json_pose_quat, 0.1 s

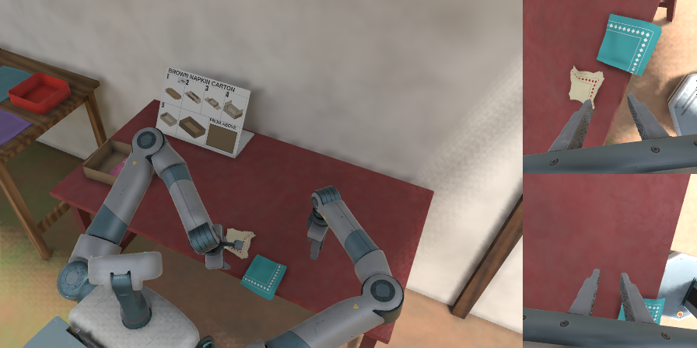R 640 -192 899, -1 0 -100, -99 -13 0, 36. L 444 41 914, 44 8 -89, -73 -56 -40, 64. Base. Camera -229 -520 2158, 60 38 -70, 56 -83 2
{"right": {"position": [0.640, -0.192, 0.899], "rotation": [0.001, 0.753, -0.658, -0.003], "gripper": 0.036}, "left": {"position": [0.444, 0.041, 0.914], "rotation": [0.139, -0.863, 0.450, -0.182], "gripper": 0.064}, "base": [0.000, 0.000, 0.000]}

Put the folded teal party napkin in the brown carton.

{"right": {"position": [0.671, -0.233, 0.904], "rotation": [0.001, 0.753, -0.658, 0.001]}, "left": {"position": [0.441, 0.016, 0.903], "rotation": [0.170, -0.831, 0.486, -0.208]}}
